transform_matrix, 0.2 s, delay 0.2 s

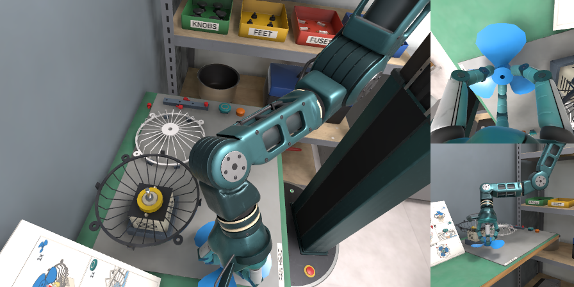R 350 303 86, 0 1 -100, 61 -80 -1, 33, tips 0 -25 152, 22 13 152, -21 12 152. Base. Camera 418 427 578, -6 -63 -77, -100 0 8
matrix: 0.796 0.605 0.002 0.350 0.605 -0.796 0.008 0.303 0.006 -0.005 -1.000 0.086; gripper: 0.033; thumb: 0.000 -0.025 0.152; index: 0.022 0.013 0.152; middle: -0.021 0.012 0.152
base: 0.000 0.000 0.000

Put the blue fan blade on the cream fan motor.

matrix: 0.808 0.575 0.129 0.372 0.569 -0.818 0.080 0.288 0.151 0.009 -0.988 0.175; gripper: 0.017; thumb: 0.000 -0.010 0.146; index: 0.004 0.002 0.143; middle: -0.002 0.000 0.143
